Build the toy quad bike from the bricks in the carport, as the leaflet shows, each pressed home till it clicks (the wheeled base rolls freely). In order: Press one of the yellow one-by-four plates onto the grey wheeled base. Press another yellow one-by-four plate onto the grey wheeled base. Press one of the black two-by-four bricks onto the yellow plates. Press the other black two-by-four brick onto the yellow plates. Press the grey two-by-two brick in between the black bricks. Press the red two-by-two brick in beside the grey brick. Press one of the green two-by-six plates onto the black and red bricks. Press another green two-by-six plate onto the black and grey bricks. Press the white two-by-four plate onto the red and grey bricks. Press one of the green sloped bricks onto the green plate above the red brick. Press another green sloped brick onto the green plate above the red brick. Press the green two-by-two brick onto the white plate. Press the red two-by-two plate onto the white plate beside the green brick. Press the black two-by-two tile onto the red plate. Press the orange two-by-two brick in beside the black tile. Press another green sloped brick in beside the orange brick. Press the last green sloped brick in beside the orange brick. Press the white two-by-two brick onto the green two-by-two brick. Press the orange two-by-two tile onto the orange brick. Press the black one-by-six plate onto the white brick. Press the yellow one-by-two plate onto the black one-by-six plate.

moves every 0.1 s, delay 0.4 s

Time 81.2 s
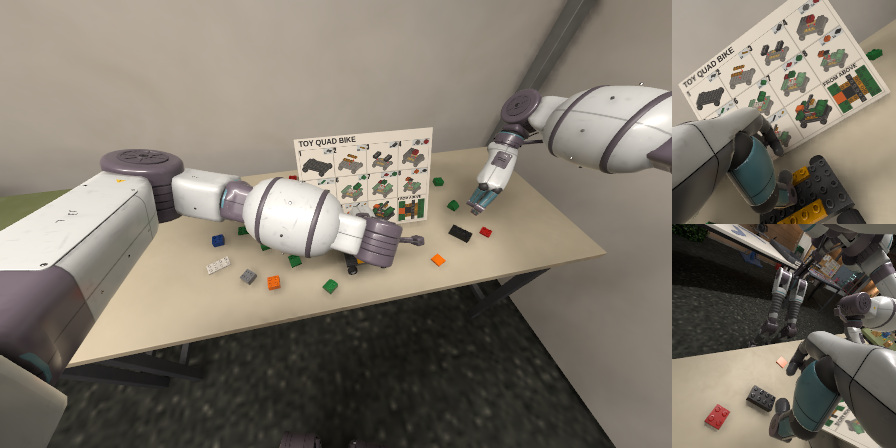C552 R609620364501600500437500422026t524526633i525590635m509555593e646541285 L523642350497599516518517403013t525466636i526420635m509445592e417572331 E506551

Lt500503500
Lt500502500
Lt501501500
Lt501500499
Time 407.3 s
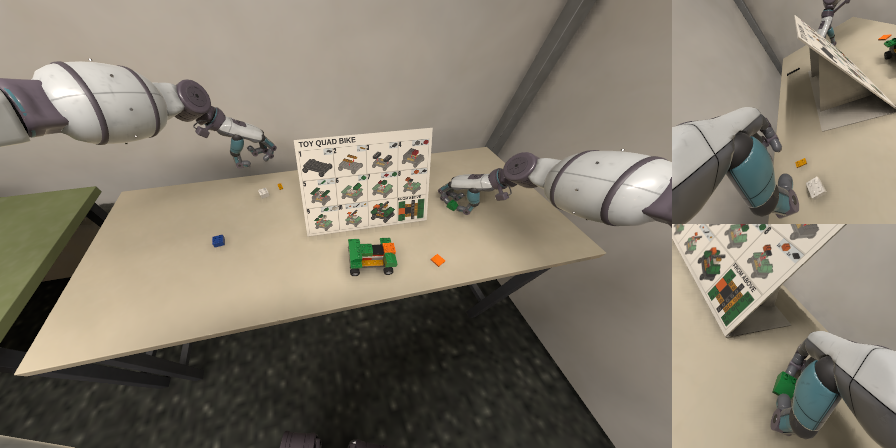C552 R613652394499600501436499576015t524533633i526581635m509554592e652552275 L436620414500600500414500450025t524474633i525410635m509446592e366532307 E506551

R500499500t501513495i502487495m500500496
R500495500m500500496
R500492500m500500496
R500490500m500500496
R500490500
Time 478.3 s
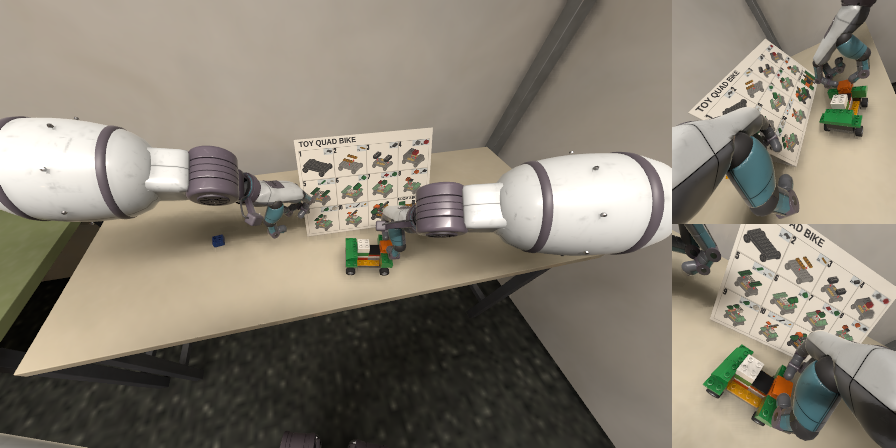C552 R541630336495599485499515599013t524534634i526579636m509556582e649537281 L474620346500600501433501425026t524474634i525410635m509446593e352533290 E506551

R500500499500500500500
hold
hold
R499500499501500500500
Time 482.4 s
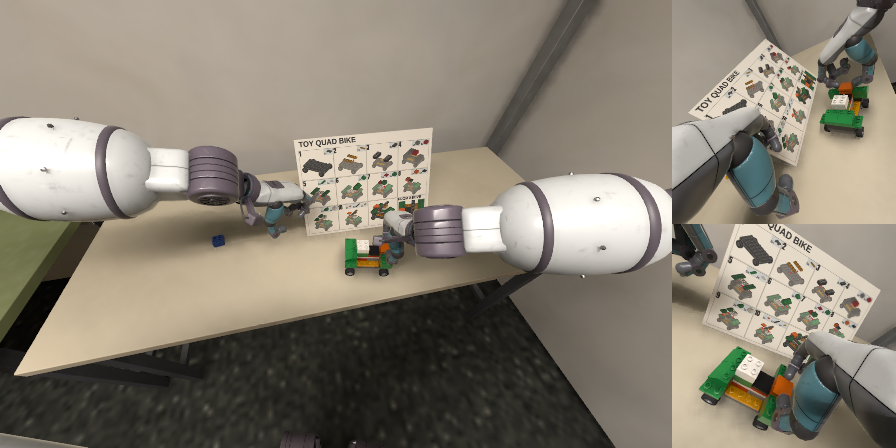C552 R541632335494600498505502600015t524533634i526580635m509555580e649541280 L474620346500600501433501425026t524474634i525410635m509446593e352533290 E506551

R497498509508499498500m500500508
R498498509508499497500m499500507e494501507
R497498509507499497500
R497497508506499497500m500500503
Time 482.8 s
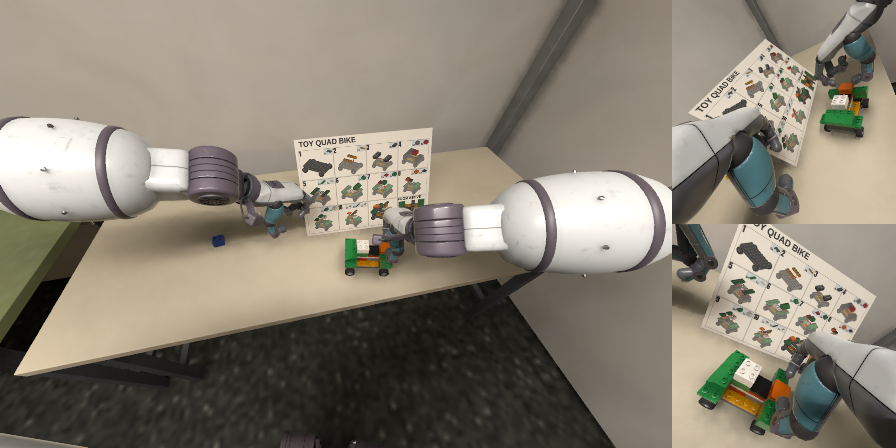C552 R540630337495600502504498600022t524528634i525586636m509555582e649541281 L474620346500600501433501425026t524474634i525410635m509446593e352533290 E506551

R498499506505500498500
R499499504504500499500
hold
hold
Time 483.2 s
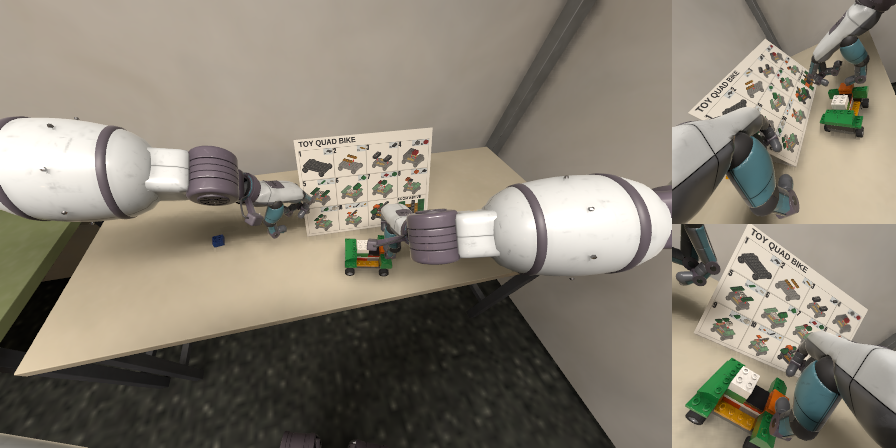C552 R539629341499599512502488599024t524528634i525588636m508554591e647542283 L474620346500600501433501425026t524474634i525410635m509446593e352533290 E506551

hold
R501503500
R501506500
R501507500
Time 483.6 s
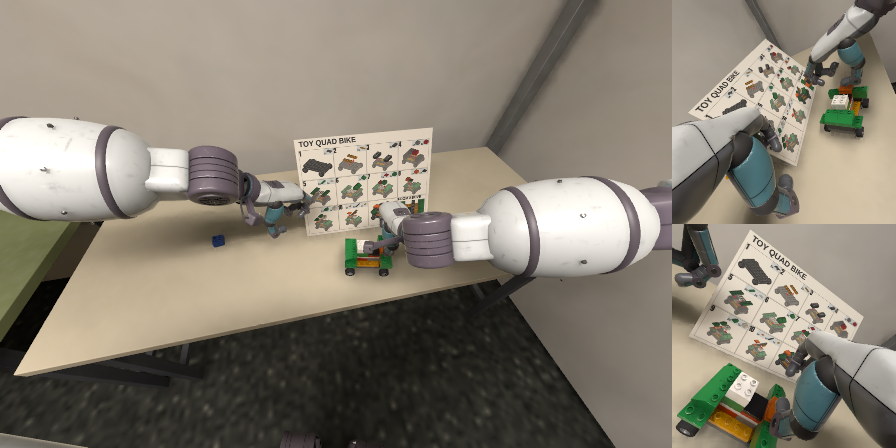C552 R539628343500598518501482598024t524528634i525588636m509555592e646543284 L474620346500600501433501425026t524474634i525410635m509446593e352533290 E506551

R500507500
R500509500
R500510501
R501511501t500500501
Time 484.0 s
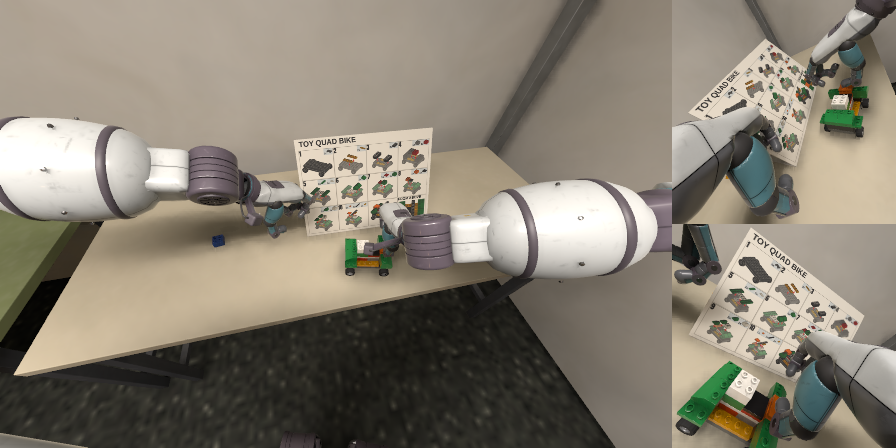C552 R539630343500598518501482598024t524528633i525588636m509555592e646544284 L474620346500600501433501425026t524474634i525410635m509446593e352533290 E506551

R501513501e498505502
R501515502
R501517502t501498503
Rt501497504
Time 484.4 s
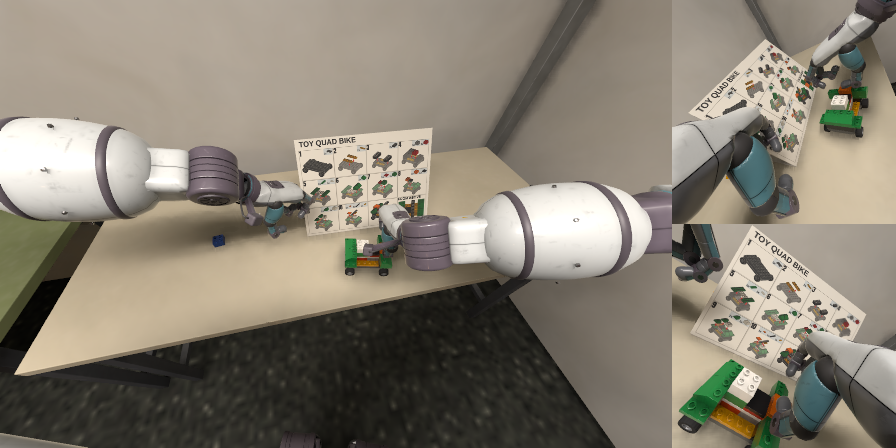C552 R539631343500599517501483599022t524529632i525588636m509555592e646545285 L474620346500600501433501425026t524474634i525410635m509446593e352533291 E506551

hold
Rt501495505
Rt502495506
R502513503t502494506
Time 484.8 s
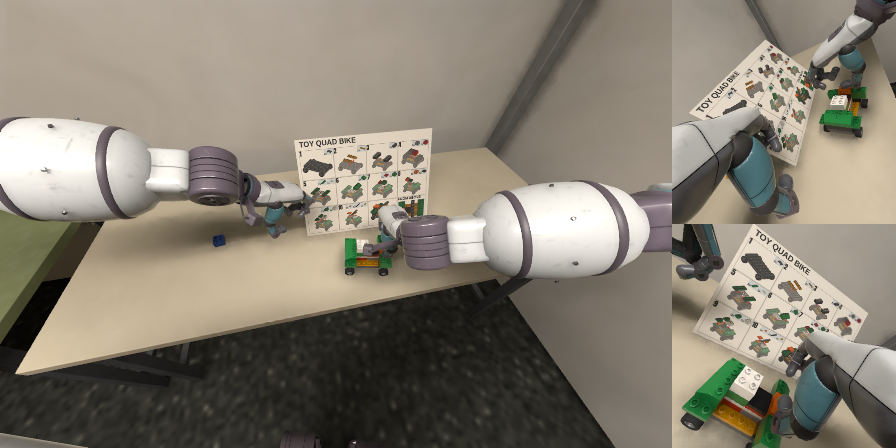C552 R539632343500599516501484599020t523531630i525588636m509555592e646545286 L474620346500600501433501425026t524474634i525410635m509446593e352533291 E506551

R502510503t502494507
R502508503t502493507
R502506502t501493507
R501505501
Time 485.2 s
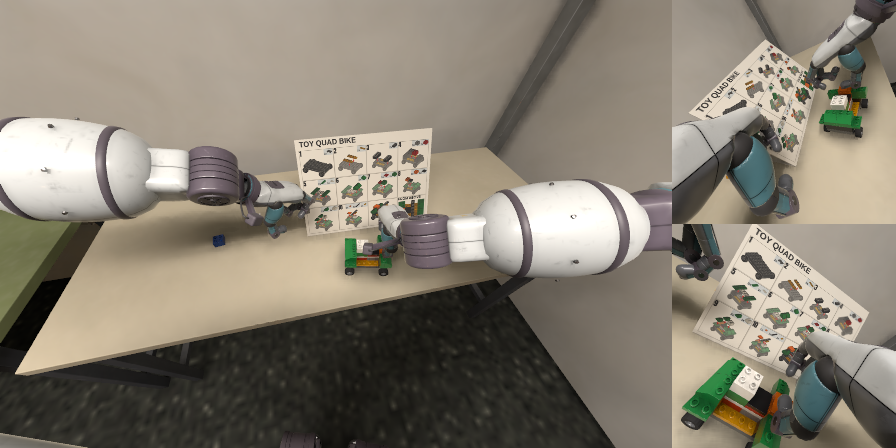C552 R539632343500599515501485599020t524531630i525588636m509555592e646544286 L474620346500600501433501425026t524474634i525410635m509446593e352533291 E506551

R501504501
R501504500t500494503
hold
hold
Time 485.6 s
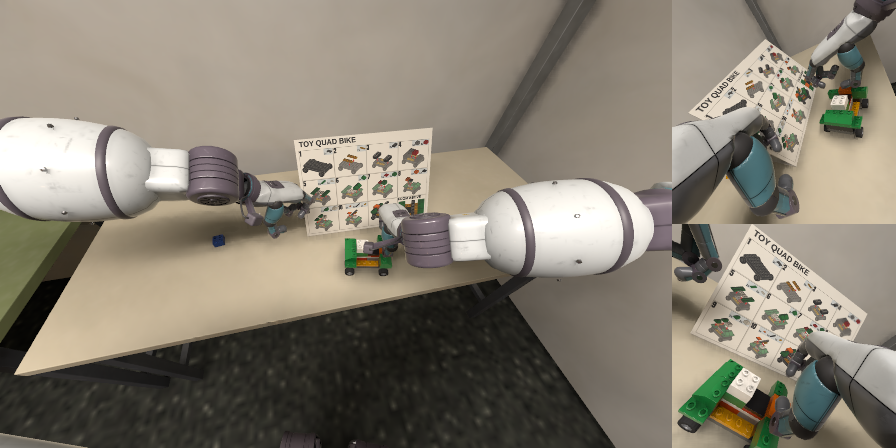C552 R539630343500599516501484599023t525529634i525588636m509555592e646544285 L474620346500600501433501425026t524474634i525410635m509446593e352533290 E506551

R500502499t500495501
R500499500500500500500e499497501
R500496500t500496500e500493501
R500492500t499499499
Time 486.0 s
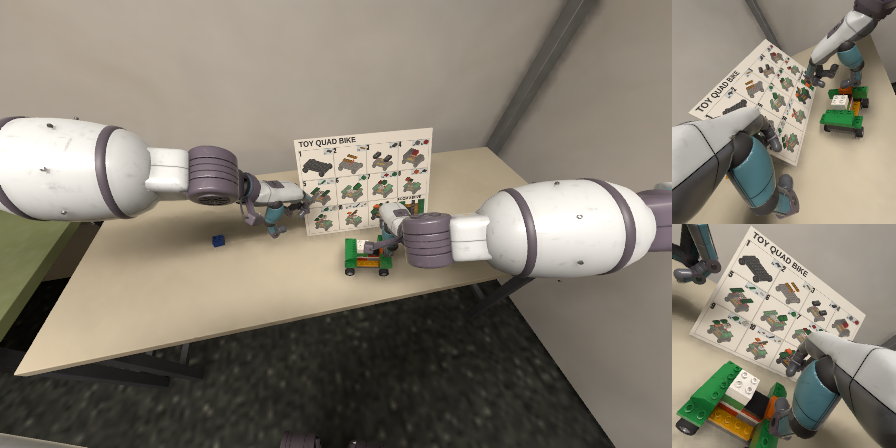C552 R539630343500599517501483599024t525527636i525588636m509555592e646544284 L474620346500600501433501425026t524474634i525410635m509446593e352533290 E506551

R501484499500499500500t499503498
R506477498499497499500t499504498
R521479492498489498500t500504498
R535485485497480497500e539477444
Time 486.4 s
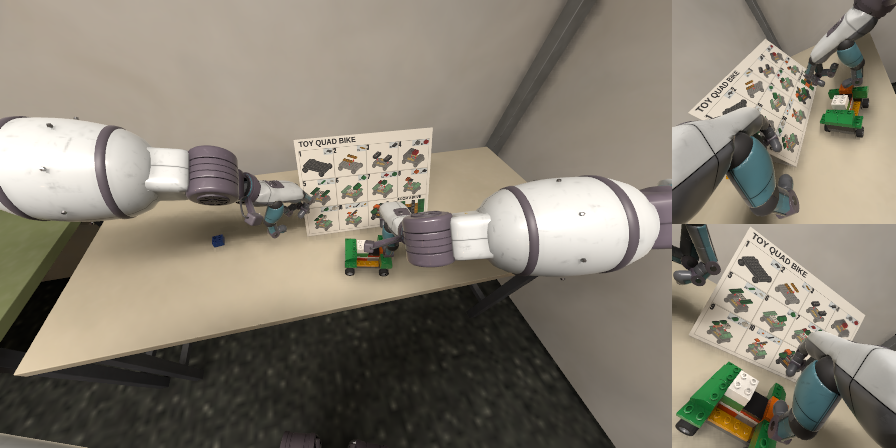C552 R539629343500599516501484599028t525523636i525588636m509555592e646542284 L474620346500600501433501425026t524474634i525410635m509446593e352533290 E506551

R547491480495475497500e545478427
R549494479495473498500e539480424
R546497480495474499500
R542497483495476499500
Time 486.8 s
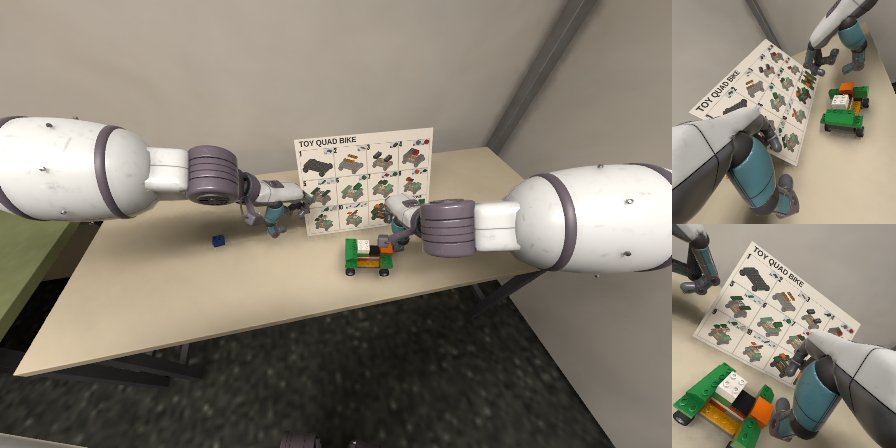C552 R545621341501599515491485598024t524527634i525588636m509555592e651537278 L474620346501600500433501425026t524474634i525410635m509446593e352533290 E506551

R539499485495479499500
R535498487496481499500
R533498487496482500500
R533498487496482500500e508507465
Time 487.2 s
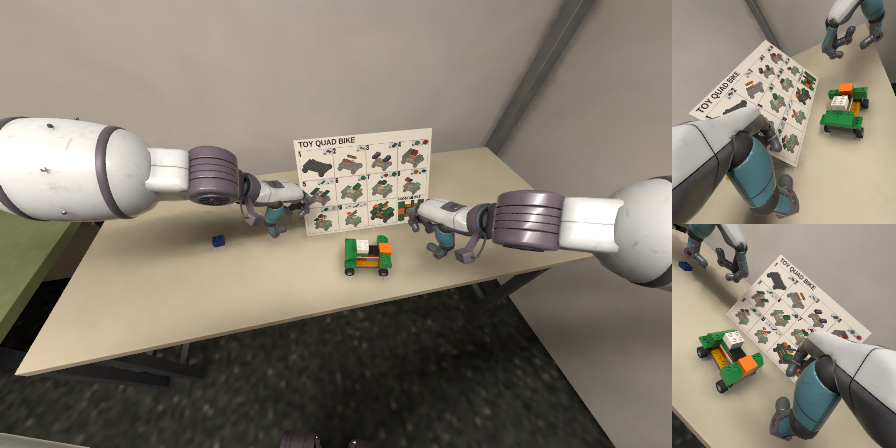C552 R563619333501600509456492589023t524528633i525588636m509555592e666530250 L474620346500600501433501425026t524474634i525410635m509446593e351533290 E506551

R533499488496482500500e508516468
R530500488496484499500e505516475
R522499491497488500500e502510483
R513499495498492500500e500505491
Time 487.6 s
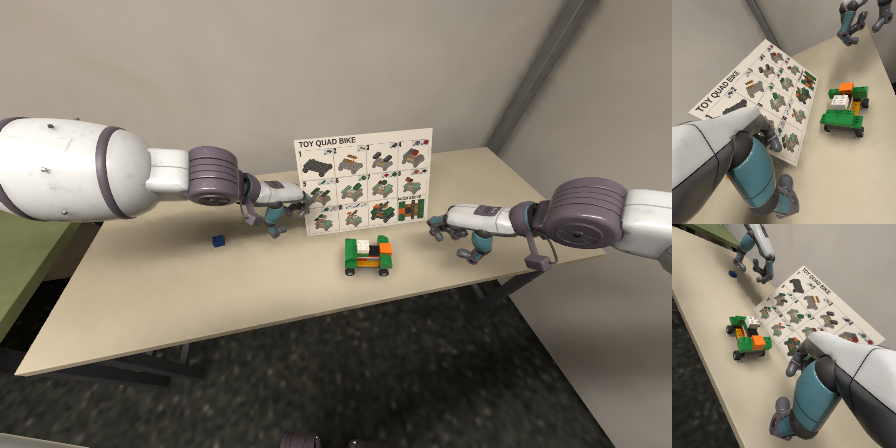C552 R577618326500600504433497574023t524528633i525588636m509555592e671528231 L474620346501600501433501425026t524474634i525410635m509446593e352533290 E506551

R506500498e499502498
Re500501501
hold
hold
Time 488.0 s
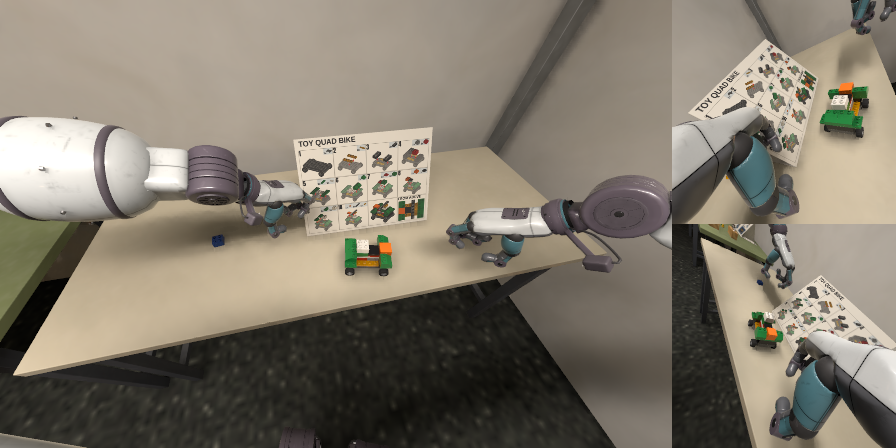C552 R587617321500600501419499559023t524528633i525588636m509555592e673533220 L474620346500600501433501425026t524474634i525410635m509446593e351533290 E506551

B500499501
B500497504
B501493508
B501488513
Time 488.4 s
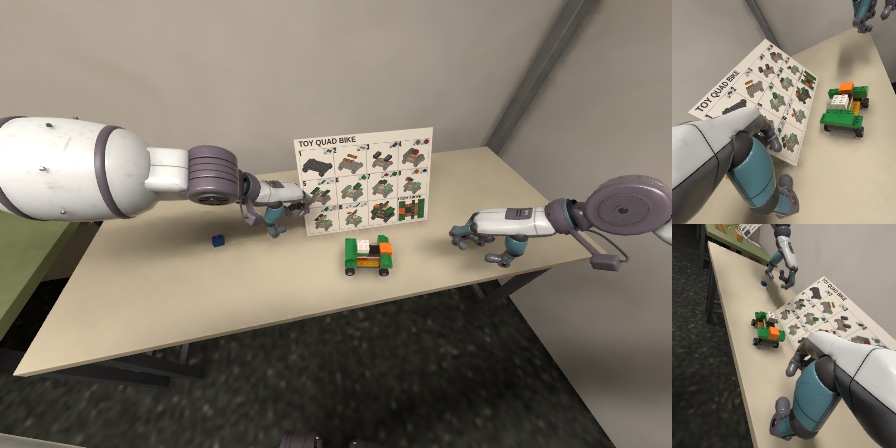C552 R588617321500600500418500558023t524528633i525588636m509555592e673534219 L474620346500600501433501425026t524474634i525410635m509446593e352533290 E506551

B501483517
B502480522
B502476526
B503473530
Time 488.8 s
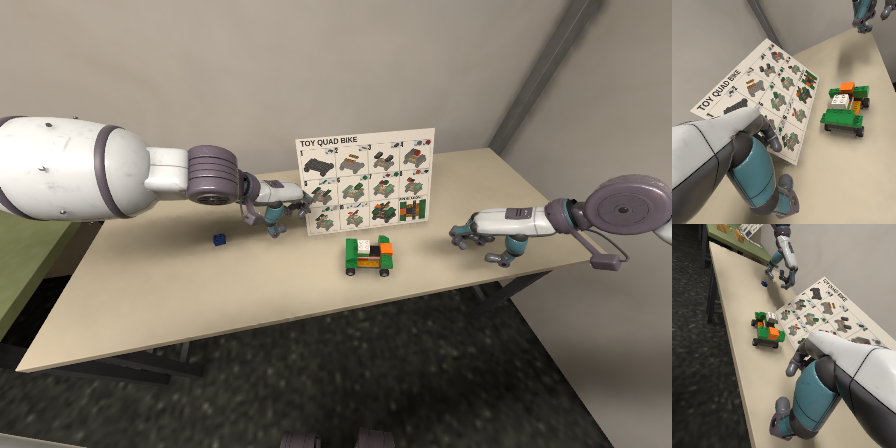C552 R588617321500600500418500558023t524528633i525588636m509555592e673534218 L474620346501600501433501425026t524474634i525410635m509446593e352533291 E506551

B503469533
B503467536
B503464539
B504463541
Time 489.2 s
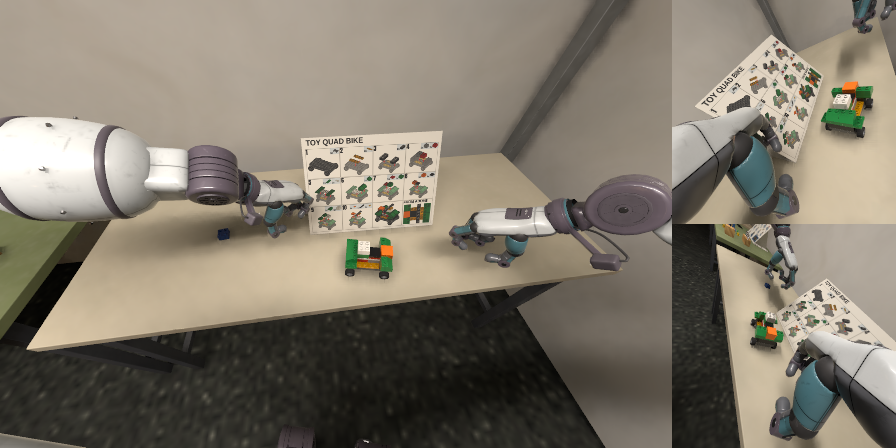C552 R588617321500600500418500558023t524528633i525588636m509555592e672534217 L474620346500600501433501425026t524474634i525410635m509446593e351533292 E506551

B504461542
B504460543
B505459544
B505460545
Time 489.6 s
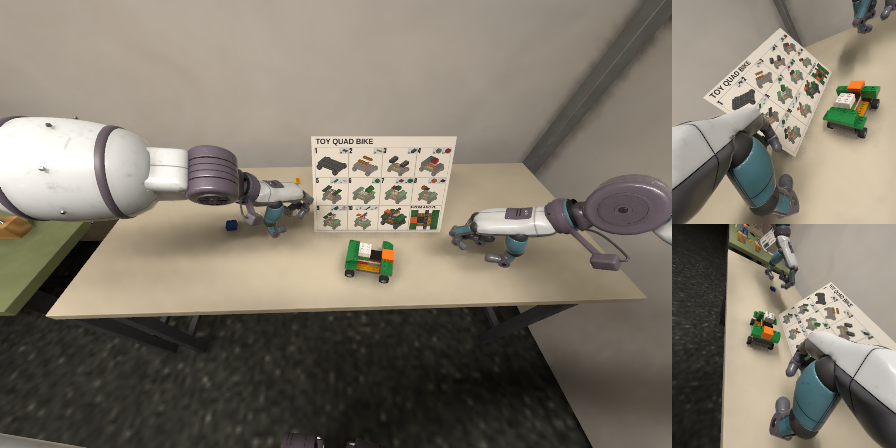C552 R588617321500600500418500558023t524528633i525588636m509555592e672534217 L474620346500600501433501425026t524474634i525410635m509446593e351533292 E506551

B504460544
B504461543
B504462541
B504464540
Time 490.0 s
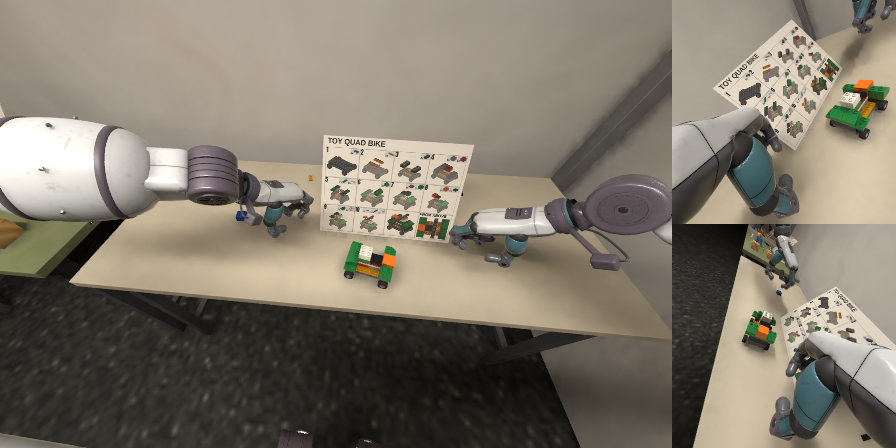C552 R588617321500600500418500558023t524528633i525588636m509555592e672534217 L474620346500600501433501425026t524474634i525410635m509446593e351533292 E506551

B503466537
B503469534
B503472531
B503475527
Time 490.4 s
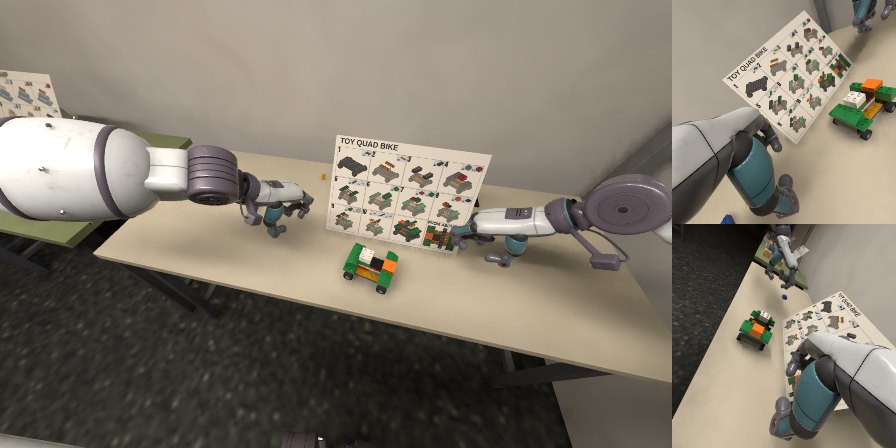C552 R588617321500600500418500558023t524528633i525588636m509555592e672534217 L474620346500600501433501425026t524474634i525410635m509446593e351533292 E506551

B502478523
B501482519
B501487515
B501491510
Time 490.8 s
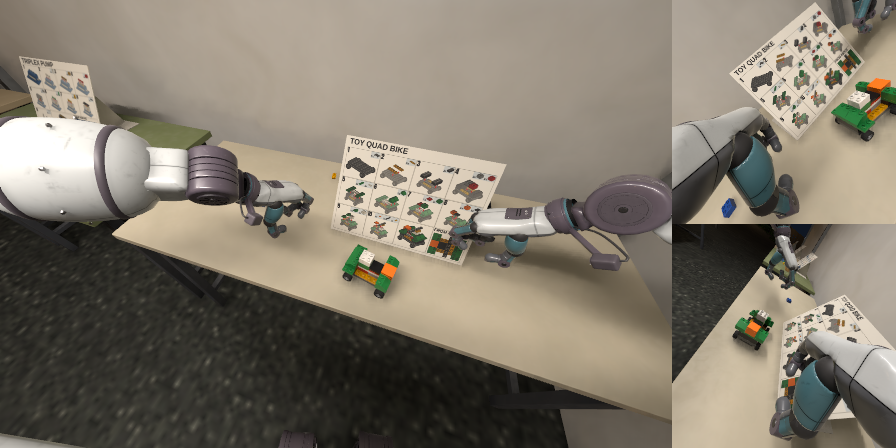C552 R588617321500600500418500558023t524528633i525588636m509555592e672534218 L474620346500600501433501425026t524474634i525410635m509446593e351533292 E506551

B500495505
hold
hold
R502500500t500499500i500499500
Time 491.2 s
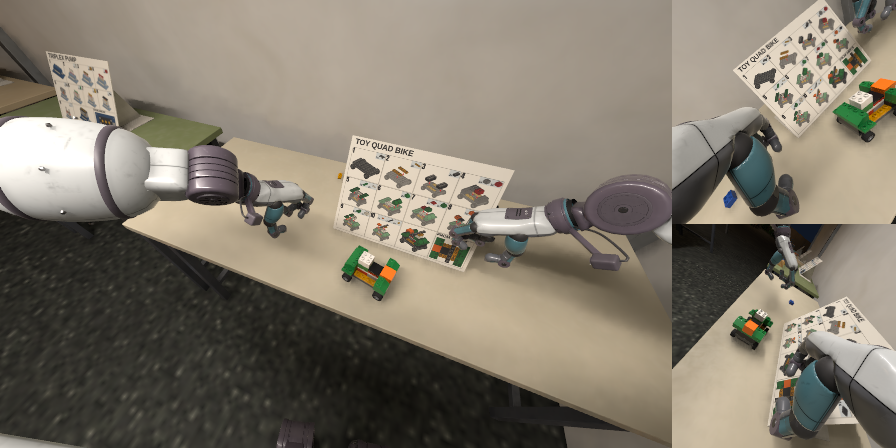C552 R588617321500600500418500558023t524528633i525588636m509555592e672534219 L474620346500600501433501425026t524474634i525410635m509446593e351533291 E506551

R514503503500499500500t500503500i500496500
R528506507500498500500t500504500i501495500
R542508511500498500500t500504500i501495500
R550510512500497500500t500503500
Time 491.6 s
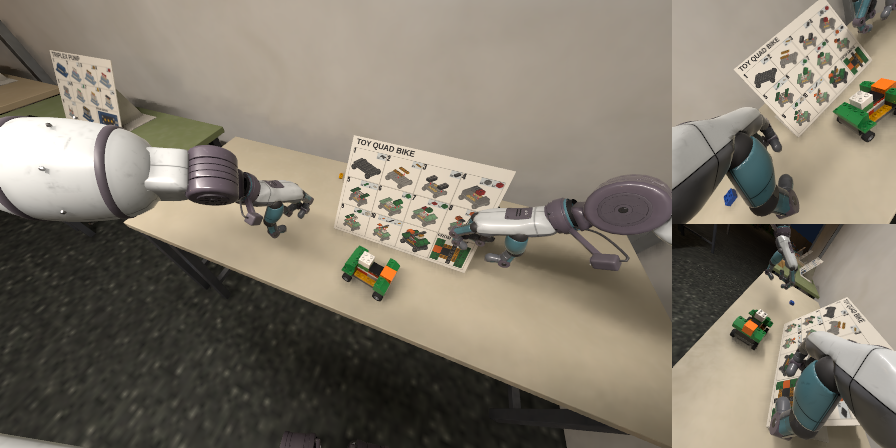C552 R588617321500600500418500558023t524528633i525588636m509555592e673534219 L474620346500600501433501425026t524474634i525410635m509446593e352533290 E506551

R554510513500497500500t500502500
R554511514500497499500t500499500
R553510518499497499500t500500499i500497499m500500499
R551511521499497499500t500500499i499500500m500500501
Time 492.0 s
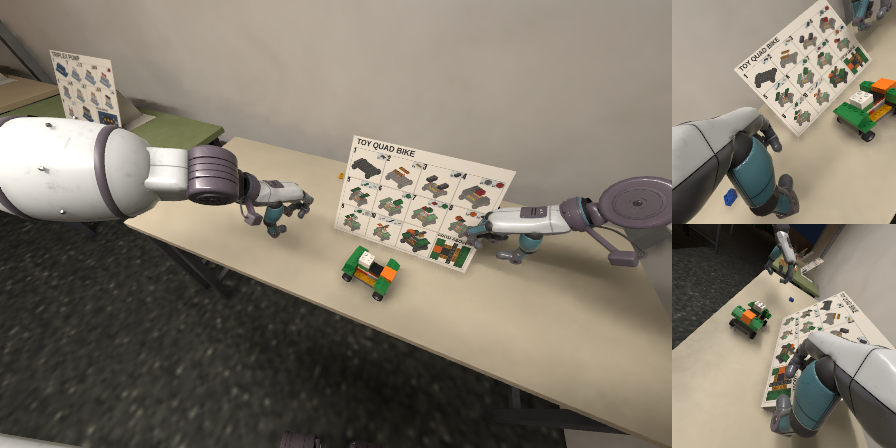C552 R601620324500600500417500555017t524532633i526583636m509555592e674536216 L474620346500600501433501425026t524474634i525410635m509446593e351533290 E506551

R547511528500497499500t500501500i500499500
R543513533500496499500t500501500i500501500
R536512540500496499500t500501501i500501500e493495544
R531511546500496499500e489495553
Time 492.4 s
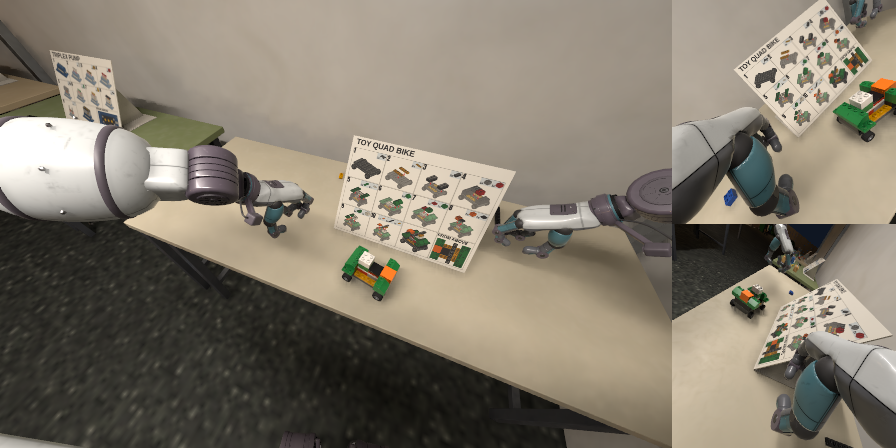C552 R622624330499600500414499551015t524532633i526581635m509555592e674537216 L474620346500600501433501425026t524474634i525410635m509446593e352533290 E506551

R525510550500497498500
R520511551500497499500
R517512552500497499500e479509559
R516511553500497499500e475514559
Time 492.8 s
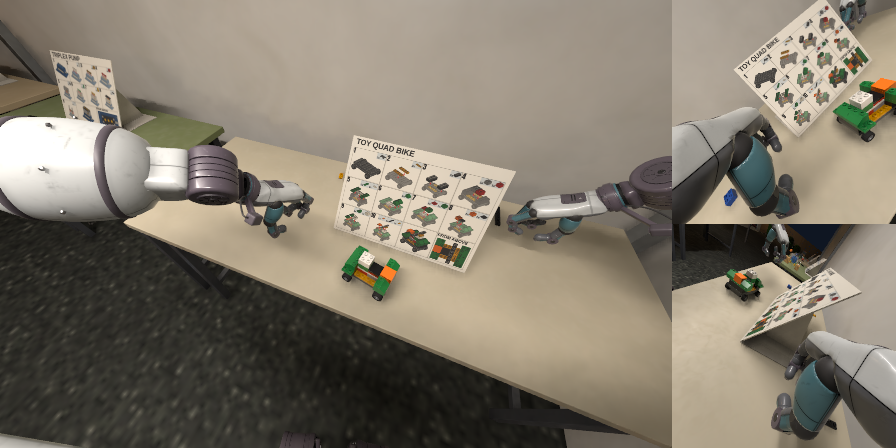C552 R639628344499600500411499546014t524534633i526582635m509555593e672536229 L474620346500600501433501425026t524474634i525410635m509446593e351533290 E506551

R515512551500497498500e472520557
R513515546500498498500e470524552
R509519531e477525536
R505519516e486521518
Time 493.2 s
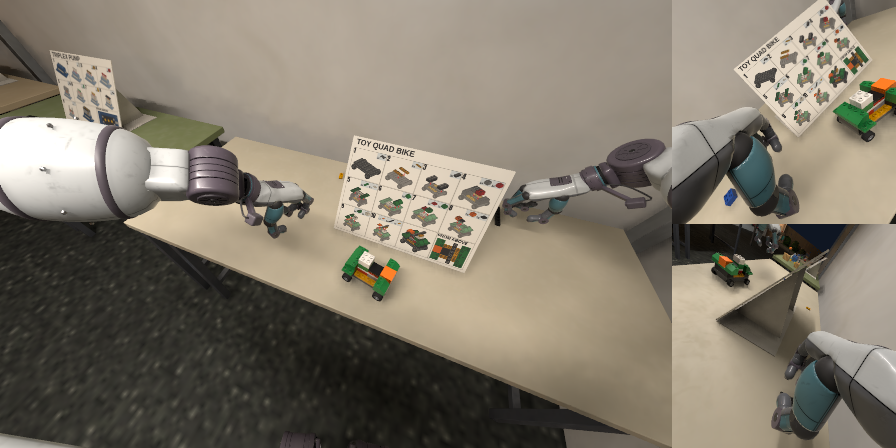C552 R648633365499600500409499542014t524534634i526582635m509555593e665538252 L474620346500600501433501425026t524474634i525410635m509446593e351532290 E506551

R502514504e495512505
R500504500501500499500e500504500
R500501499
hold
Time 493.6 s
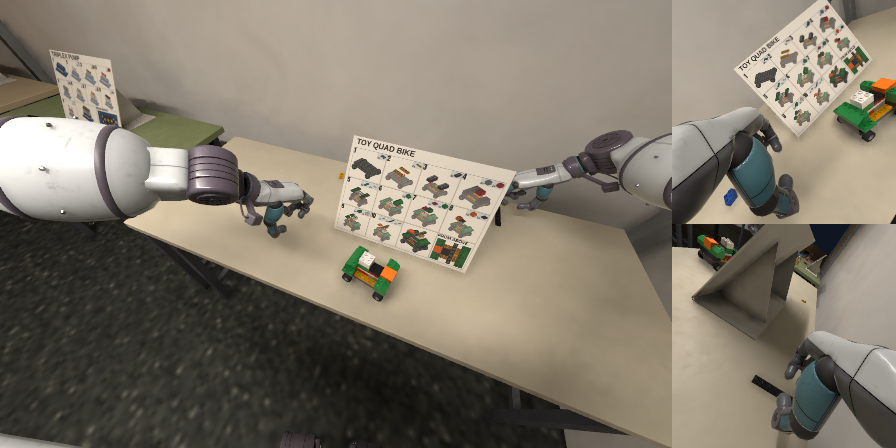C552 R653639381499600499408499540014t524534634i526582635m509555593e654547273 L474620346500600500433501425026t524474634i525410635m509446593e352532290 E506551

R499501501
R493508501
R487516501500499500500
R487520500
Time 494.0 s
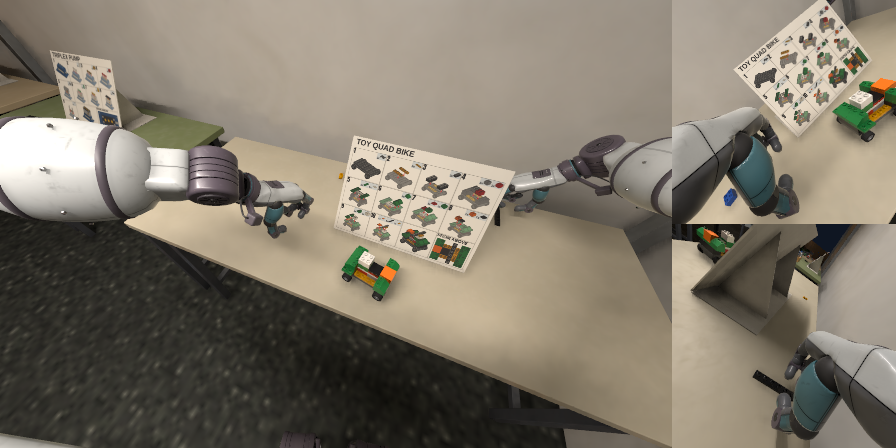C552 R653642382500600500408500540014t524534634i526582635m509555593e653551275 L474620346500600501433501425026t524474634i525410635m509446593e352533290 E506551

R491519500
R496517501
R499514500
R500509499
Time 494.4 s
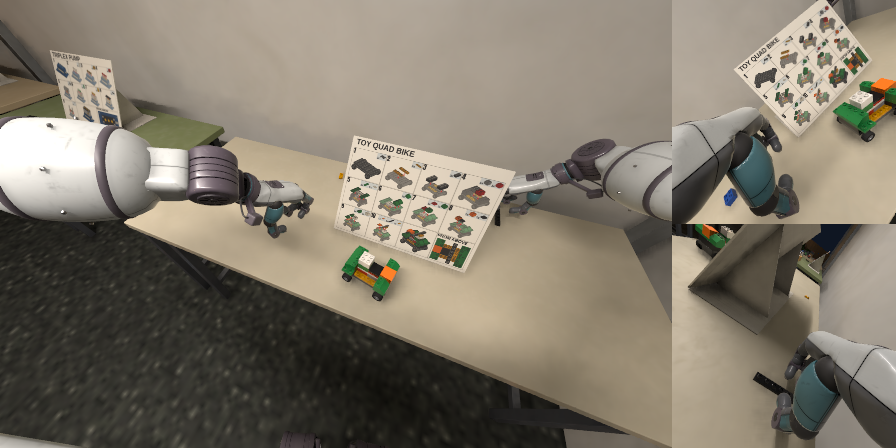C552 R650646382500600500408500539014t524534634i526582635m509555593e652553275 L474620346500600501433501425026t524474634i525410635m509446593e352533290 E506551

hold
hold
R501502500t500503500i500497501
R501501500t500505500i500496501
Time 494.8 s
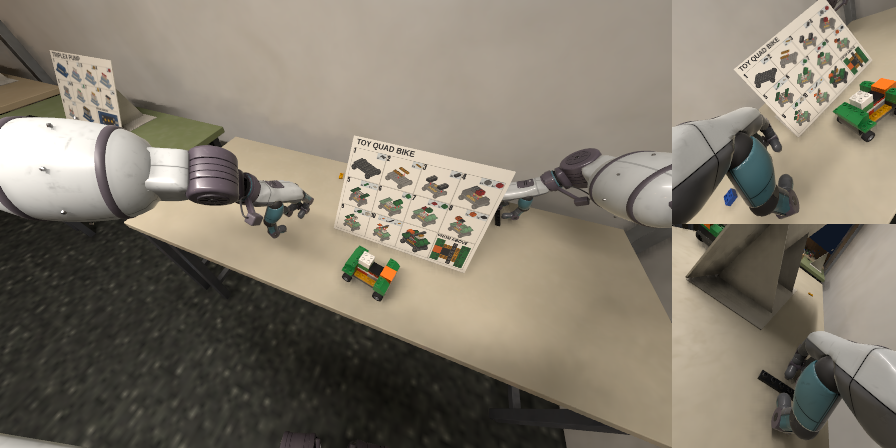C552 R648652382500600500408500539014t524534634i526582635m509555593e651557276 L474620346500600501433501425026t524474634i525410635m509446593e352533290 E506551

Ri500496501
Ri501496501
Ri501495500
Rt500502499i501495500
R501501500t500503499i500495500
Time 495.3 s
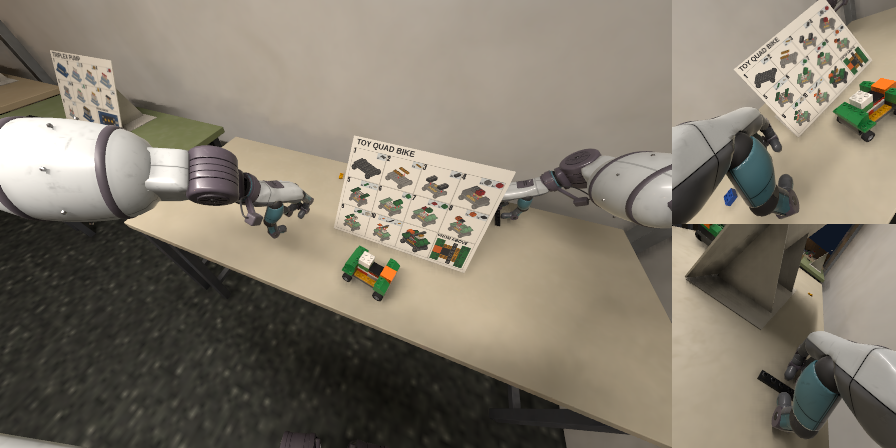C552 R648652383500600500408500539011t524536634i526580635m509555593e651557276 L474620346500600501433501425026t524474634i525410635m509446593e352533290 E506551

Rt500504500i500496501
Rt500499500i500501500
Rt500502499i500498499m500500498
Rm500500497
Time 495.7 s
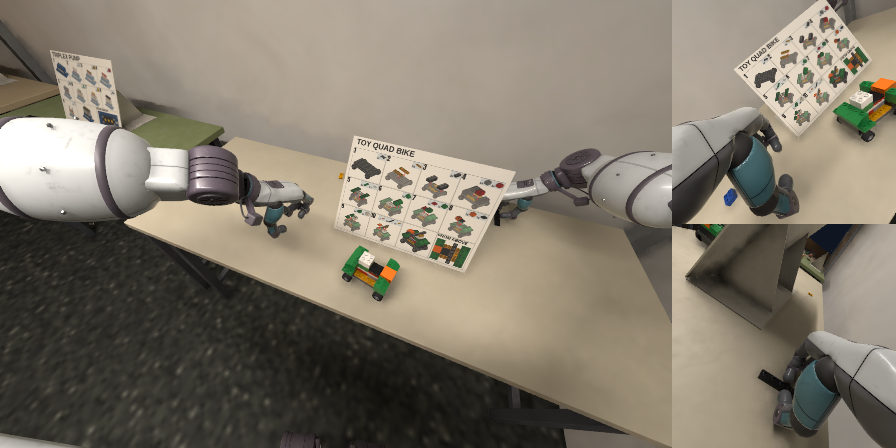C552 R648652383500600500408500539005t524539633i527574635m509555593e651557276 L474620346500600501433501425026t524474634i525410635m509446593e352533290 E506551

R500500500t500504499i500496499m500500496
R500497500
R500493500m500500498e502492499
R500490500t501504498i501496498
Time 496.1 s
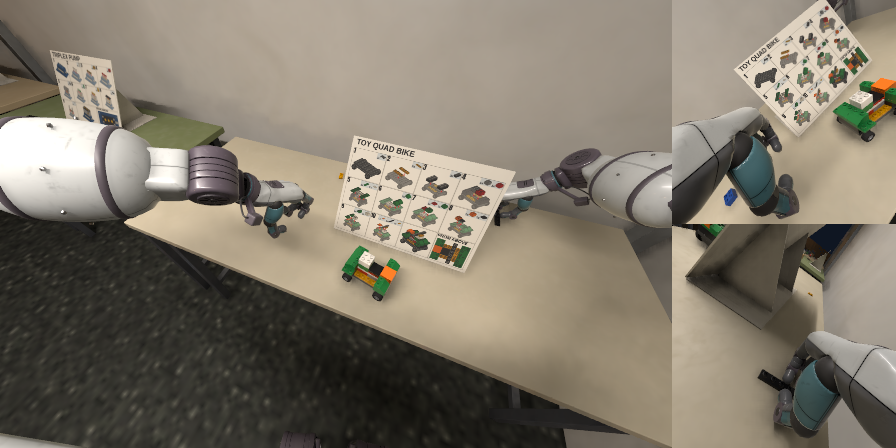C552 R648652383500600500408500539003t524540633i527572635m509555593e651557276 L474620346500600501433501425026t524474634i525410635m509446593e352533290 E506551

R500490500t501505498i501495498m500500498
R500491500
R500490500t501506498i501494498m500500498
R500487500
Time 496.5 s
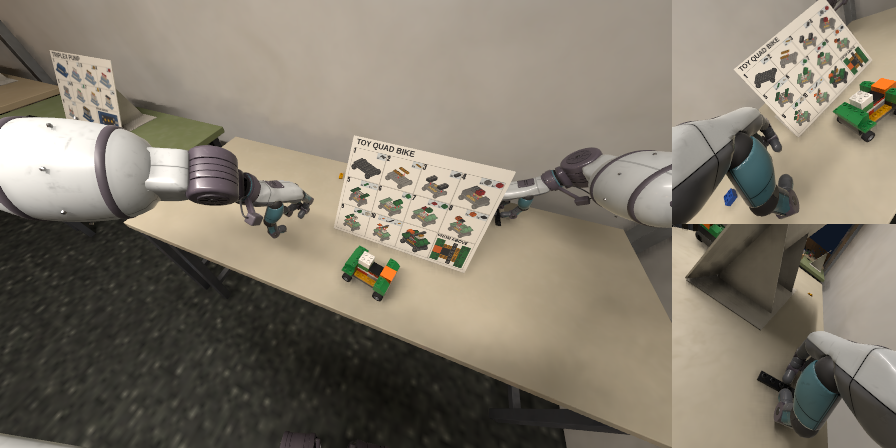C552 R648651382500600500408500539002t524541633i527571635m509555589e651556276 L474620346500600501433501425026t524474634i525410635m509446593e351533290 E506551

R500482500t501508497i501493497m500500498
R500472500t501509496i501492496
R500462500e507479492
R499455499t502510496i502491495m500500498e508476490
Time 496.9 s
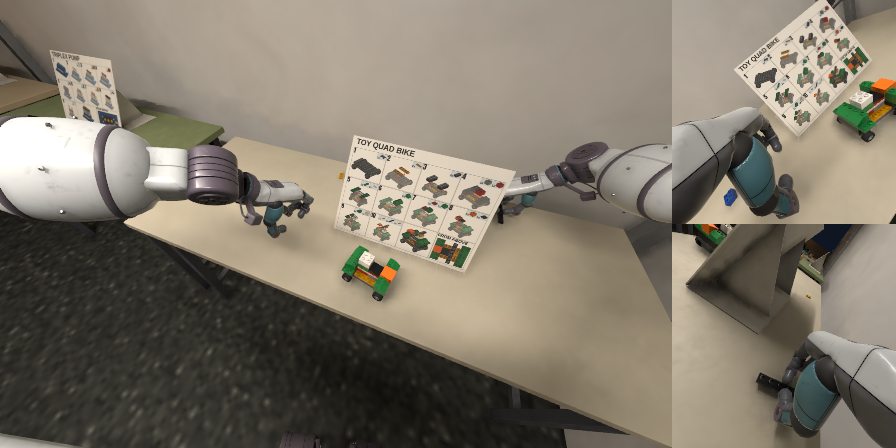C552 R648646382500600500408500539002t524541633i527571636m509555587e652553275 L474620346500600501433501425026t524474634i525410635m509446593e351533290 E506551

R498453496500501500500e510475487
R497454492t502511495i502490494m500500498e512478481
R496454488500501500500e513478477
R494453483500502500500t502512494i502489494m500500499e515479473
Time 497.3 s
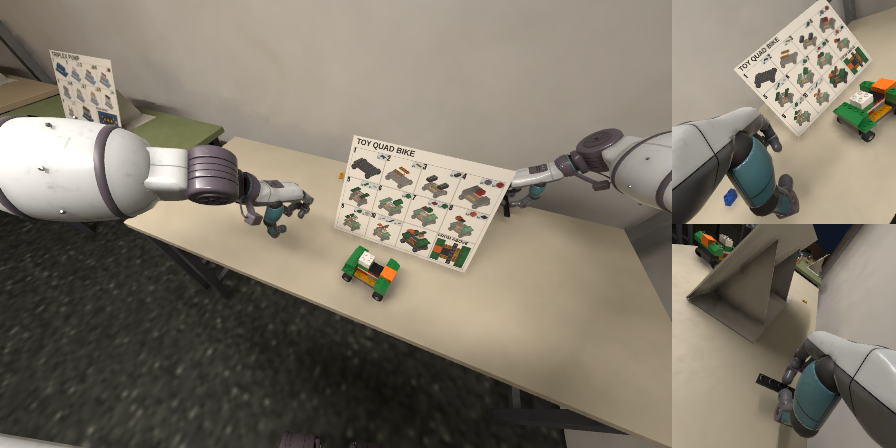C552 R648636382500600500408500539002t524541634i527571636m509555585e654548272 L474620346500600501433501425026t524474634i525410635m509446593e351533290 E506551

R493450480500502500500e514476470
R492450476500502499500t502513494i502488493m500500498
R491448475500503499500
R490454472499503499500t502515493i503487492
